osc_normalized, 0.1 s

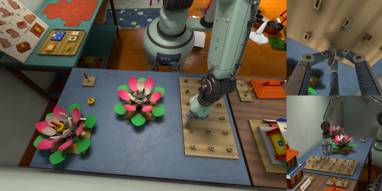R 430 109 54, 0 0 -100, 100 0 0, 17, tips 0 -16 147, 14 8 147, -15 9 147. Base. Camera 687 -99 652, -50 -5 -86, -7 100 -1

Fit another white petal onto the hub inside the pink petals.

[-0.002, -0.001, 0.000, 0.000, 0.000, 0.000, 0.89, 0.000, 0.012, 0.000, -0.011, -0.006, 0.003, 0.009, -0.005, 0.000, 0.000, 0.000, 0.000]
